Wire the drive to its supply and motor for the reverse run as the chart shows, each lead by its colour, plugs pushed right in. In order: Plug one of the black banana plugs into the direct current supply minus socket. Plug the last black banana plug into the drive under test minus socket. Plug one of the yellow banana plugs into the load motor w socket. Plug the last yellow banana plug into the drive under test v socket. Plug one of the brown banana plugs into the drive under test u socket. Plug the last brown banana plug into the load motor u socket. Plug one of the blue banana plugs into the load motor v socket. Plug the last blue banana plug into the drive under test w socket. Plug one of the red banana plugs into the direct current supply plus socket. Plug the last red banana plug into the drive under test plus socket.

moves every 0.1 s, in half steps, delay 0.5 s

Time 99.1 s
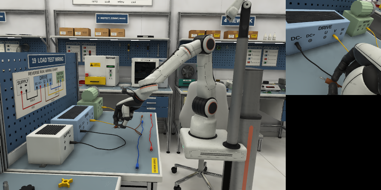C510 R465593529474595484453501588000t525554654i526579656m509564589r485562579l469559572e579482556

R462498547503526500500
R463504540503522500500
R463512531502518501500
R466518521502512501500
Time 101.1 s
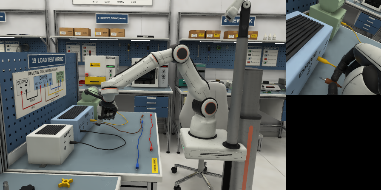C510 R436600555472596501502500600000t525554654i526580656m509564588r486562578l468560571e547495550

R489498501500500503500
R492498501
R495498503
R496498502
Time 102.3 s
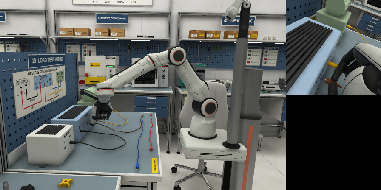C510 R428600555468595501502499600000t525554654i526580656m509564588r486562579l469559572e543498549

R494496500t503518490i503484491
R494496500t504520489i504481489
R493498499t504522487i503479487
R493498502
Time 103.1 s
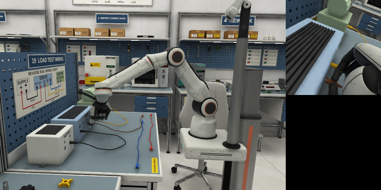C510 R425600555468595501502499600000t524555654i526580656m509564588r486562579l469559572e541499548

hold
R487496500
R489498501
R490498499
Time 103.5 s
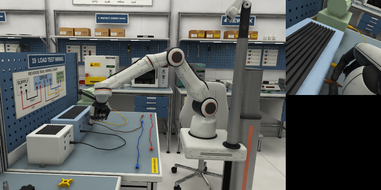C510 R425600556468595501503499600000t524555654i527580656m509564588r486562579l469559572e540500548

R489496501
hold
Rt504521488
hold
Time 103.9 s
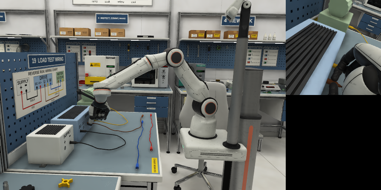C510 R424600556468595501502499600000t524555654i527580656m509564588r486562579l469559572e539500548

hold
R494498500
R502498501
R503496503
R504498501
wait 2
R502498501
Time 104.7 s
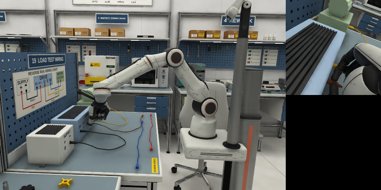C510 R424600556467594501502499600000t523555654i527580656m509564588r486562579l469559572e540500548

R499498502
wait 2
Rt502511494i501489494
Rt499500500i500499500
Rt500499500i500501500
R502498501t501498500i501502500
Rt501498500i500502500
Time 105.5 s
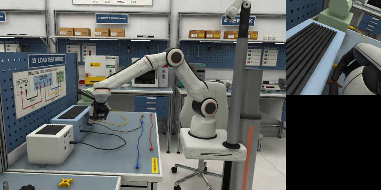C510 R424600556468595501502499600000t523555654i527580656m509564588r486562579l469559572e540500548

Rt501497500i500503500
Rt500493500i499507500m500498506r500497504l501498504
Ri499506500m500499508r500498504
Rm500499508r500497509l501497508
Rt501498500m500500509r500499506l500499505
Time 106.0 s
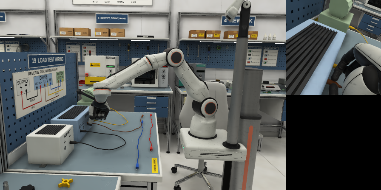C510 R424600556468595501502499600000t524553654i527582656m509564588r486562579l469559572e540500548

Ri499500500m500500508l500499504
Rm500499507r500500503l501500502
Rm499500503r500500503l501500502
Rm499499502r500500503l501500502
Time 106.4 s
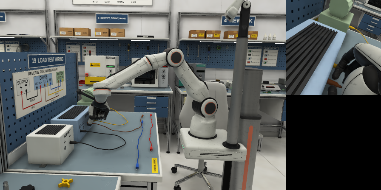C510 R424600556468595501502499600008t523546654i526588656m509563596r486559585l469557577e540500548

Rr500500503l500500503
R509486502m500500501r500499502
R520464501r500499502
R543448502
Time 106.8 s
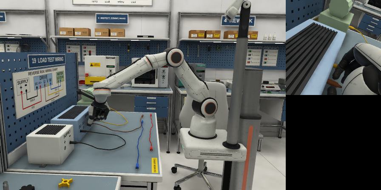C510 R424600556468595501502499600009t524545654i525588656m509562604r486558590l470556581e540500548

R571450503500502500500
R582462518500512500500
R575476538500526500500
R561490552500534500500
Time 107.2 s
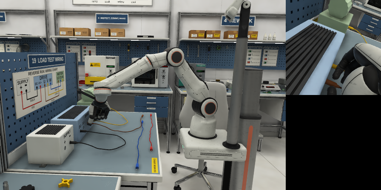C510 R426596556468595501502499600009t525545654i525588656m509562605r486557593l469556584e542498549

R552498556500536500500
R548500557501538498500
R546502558501538498500
R544500559501538498500
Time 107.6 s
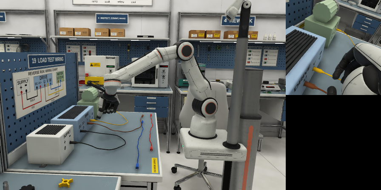C510 R441588559467594504511500599009t525545654i525588657m509562605r486557594l469556584e555490552

R544500559501540498500
R544500559500540500500
R544502559502538501500
R544502559503538500500
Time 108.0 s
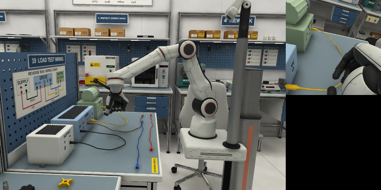C510 R452588572468594513537500593009t525545654i525588657m509562605r486557594l469556584e556489555

R546502558501538498500
R546500558501538498500
R544500559503538500500
R543500558503538500500
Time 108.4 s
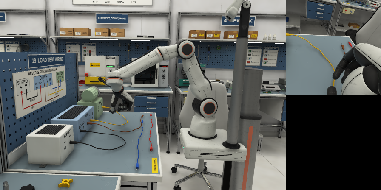C510 R462588585472594521562501578009t525545654i525588657m509562605r486557594l469556584e556489558

R543502558501538498500
R544502559501538498500
R544500559503538500500
R543500558503536500500
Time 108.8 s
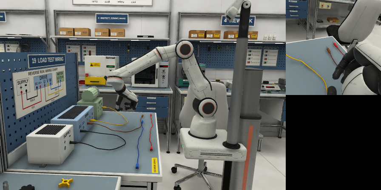C510 R472588598479594528582501558009t525545654i525588657m509562605r486557594l469556584e555489562

R543500558501538498500
R543500558501536498500
R541500556503534500500
R538504551503534500500
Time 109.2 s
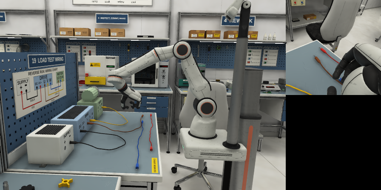C510 R481589611488593534595500532009t525545654i525588657m509562605r486557594l469556584e554490567

R533510544501530498500
R528520538501522498500
R523532528501516498500
R516538519503512500500
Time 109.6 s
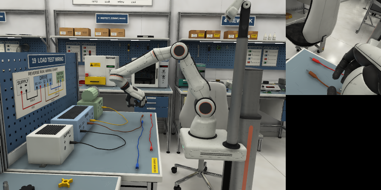C510 R491589624498593536600500505009t525545654i525588657m509562605r486557594l469556584e552491573

R509538511502506501500
R505532504500502500500
R503526500
R501518498
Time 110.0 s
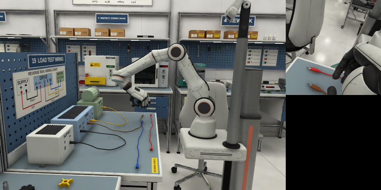C510 R498594632505593536599500486009t525545654i525588657m509562605r486557594l469556584e549493579

hold
hold
hold
hold
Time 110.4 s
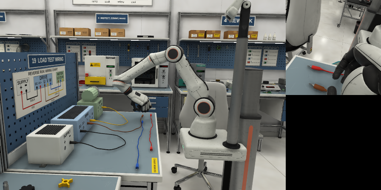C510 R499602634507593537599499483009t525545654i525588657m509562605r486557594l469556584e546496580

R504518517
R507534532
R505540534500498500500
R505534525
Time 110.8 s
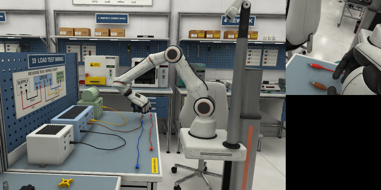C510 R499603634507593537599499483009t525545654i525588657m509562605r486557594l469556584e546496580

R504526514
R503518505
R503508500
Rt500500501
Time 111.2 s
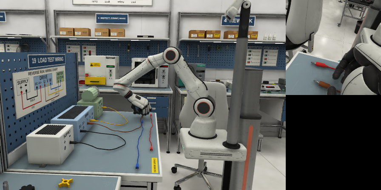C510 R499609639507593537599499484009t525545654i525588657m509562605r486557594l469556584e543498583

hold
Rt499500502
Rt499502502i500498501
Rt499504501i500496501
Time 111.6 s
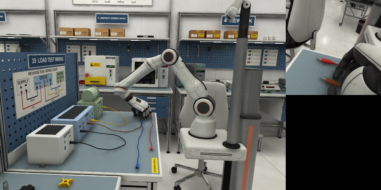C510 R499613641506593537599500484008t525545653i525588656m509562605r486557594l469556584e542500585

Ri500495500
Rt499504500i500495500
Ri500495500
R504506498i500495500
Rt499503500i500495500
Ri500495500
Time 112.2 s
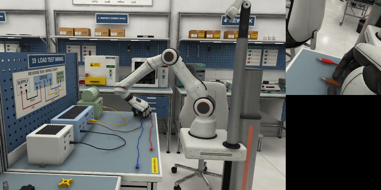C510 R499613641506593537599500484005t525548654i525586657m509562605r486557594l469556584e542499585

Rt499499500i500499500
Rt500507497i501492496m500500498r500500498l501500498
Rt501516492i503485490m500500495r500500496l501501496
Rt502523489i504479487r500500496
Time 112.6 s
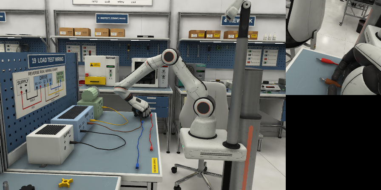C510 R499613641506593537599500484000t525550654i526581657m509562605r486557594l469556584e542499585

R503502500i504481488m500500495r500500496l501501496
R504496498t502522489i504480488m500500496r500500496l501501497
R504488498m500500496r500500496l501501497
R503478500t502520490i503481489m500500496r500501496l500501497
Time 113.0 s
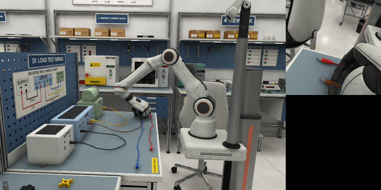C510 R499613641506593537599500484000t525551653i526578656m509562604r486557593l470556583e542500585

R502468501t501516492i502485491m500500496r500501496l500500497
R500446500t501511495i502488494m500500496r499501496l500500497
R498426499500498500500t501509496i502491496m500500496r499501496l500501497
R490424494500488500500t501510495i502490495m500501496r499501496l500501497
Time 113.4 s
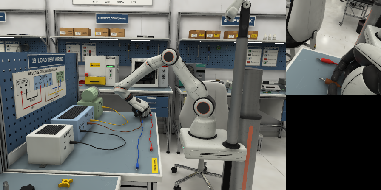C510 R499613641506593537599500484000t526553653i527578656m509562598r486557587l470557578e542499584

R478436492500476500500t501513494i502487493r500502498l500501498
R468462488498468499500t501515492i502485491m500502498r500502499
R466486487498466499500t502517491i503483490r500502499
R464498487500464500500t503520489i504481488r499502499
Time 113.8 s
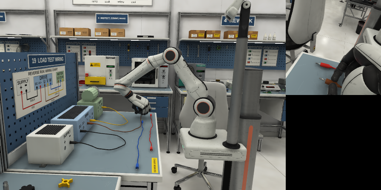C510 R499603641506593537599500485000t525553654i527578656m509562593r486558583l470558575e547496583

R464498487500464500500t503522488i504479487
R464496487500462500500
R465498488499462502500t503523488i504478487
R466498487497464500500t503523487
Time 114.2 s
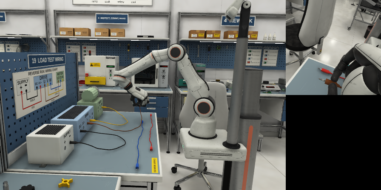C510 R493592639499593536600500504000t525553654i526578656m509563589r486560580l469559572e551493578

R465496488497464500500
R465498488499464502500
R465498488500464500500t503521489i504480488
R465498488500464500500t503523487i505478486
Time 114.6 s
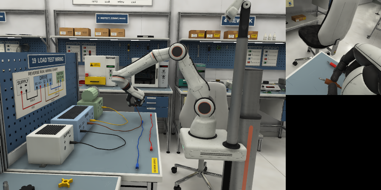C510 R484592636489593534595499532000t526553654i527578656m509564589r485561579l469559572e552491574

R464498490497462500500
R465496491497462500500
R467496490499464502500
R465498488499464502500
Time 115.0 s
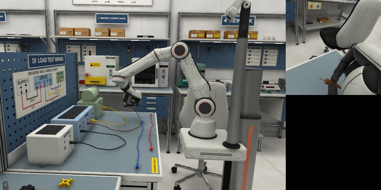C510 R476592633481594529583499556000t525553654i526577656m509564589r485561579l469559572e555490572

R462498489500464500500
R464498490498464499500
R465498491497464500500
R467496493499466502500
